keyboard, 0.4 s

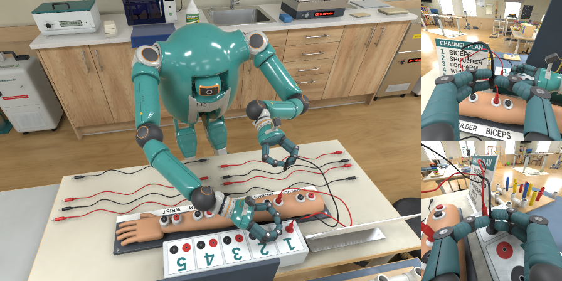R 190 668 373, 94 24 -26, -26 0 -97, 4, tips 0 -12 130, 12 7 130, -12 11 132. L 223 573 522, 30 22 -93, -95 0 -31, 4, tips 0 12 129, 12 -8 130, -12 -11 131. Base. Camera 780, -1 67 74, 100 1 0

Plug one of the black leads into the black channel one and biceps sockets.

R> f13 x4 thumb 0 3 -3 index 0 -2 -1 middle 0 -3 -2 L> x4
